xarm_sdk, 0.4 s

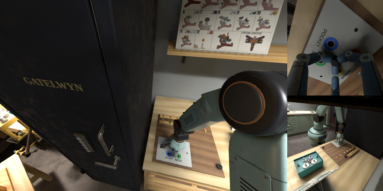R 367 102 884, 0 0 -100, 100 2 0, 13, tips 0 -15 131, 12 7 132, -12 7 132. Base. Camera 53 227 1567, 74 15 -65, 20 -98 0
arm.set_servo_cartesian([366.9, 102.5, 884.3, -179.9, 0.1, 91.1])
arm.set_gripper_position(77)
arm.move_thumb(0.0, -14.9, 131.5)
arm.move_index(12.3, 7.1, 131.5)
arm.move_middle(-12.0, 7.5, 131.9)
base.move(0.0, 0.0, 0.0)

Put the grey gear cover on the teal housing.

arm.set_servo_cartesian([366.9, 102.5, 897.3, -179.9, 0.0, 91.1])
arm.set_gripper_position(0)
arm.move_thumb(0.0, -8.0, 127.5)
arm.move_index(2.5, 2.0, 124.7)
arm.move_middle(-2.1, 1.4, 125.0)
base.move(0.1, 0.0, 0.0)
